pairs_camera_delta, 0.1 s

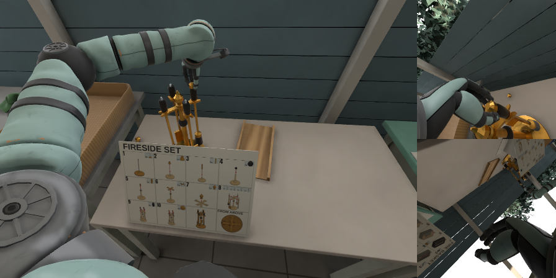R 614 206 297, 73 -51 45, -68 -48 55, 16, tips 13 25 105, 20 54 105, 6 53 105. L -55 -187 672, 4 68 73, 50 62 -60, 21, tips 12 -21 105, 20 -54 106, 5 -54 106. Base. Head 32 44. Camera 701, -4 -68 -74

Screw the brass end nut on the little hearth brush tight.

R: position x=+0 y=+0 z=+0 grip=-1 thumb thumb_x=+0 thumb_y=+0 thumb_z=+0 index index_x=+0 index_y=+0 index_z=+0 middle middle_x=+0 middle_y=+0 middle_z=+0 | L: position x=+0 y=+1 z=+0 rotation rx=-0.1 ry=+0.1 rz=+0.2 grip=-16 thumb thumb_x=+1 thumb_y=-11 thumb_z=-3 index index_x=-1 index_y=+8 index_z=-2 middle middle_x=+0 middle_y=+3 middle_z=-2 | base forward=+0 left=+0 turn_left=+0.0 | head pan=-0.1 tilt=+0.0
